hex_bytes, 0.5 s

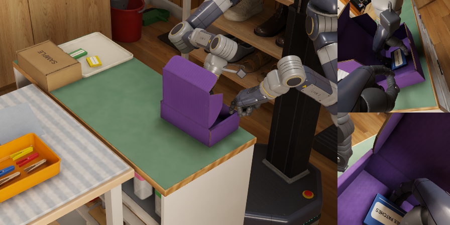R 117 1086 1449, 0 100 0, -71 0 -71, 58, tips 15 9 124, 24 82 125, 7 83 125, -10 44 56, -22 42 51. L 257 1015 1345, 3 100 -2, 89 -3 -46, 0, tips 33 -78 94, 29 -110 121, 5 -41 63, -10 -38 59, -22 -37 55. Base. Camera 1954, 1 59 80, 100 -1 0

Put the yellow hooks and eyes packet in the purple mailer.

80080080080080080041B8007C88007FF85580080083D7FF8037DE84B8077E8844800800800800800800FFF800800800800800800800800800800800800800800800800800800
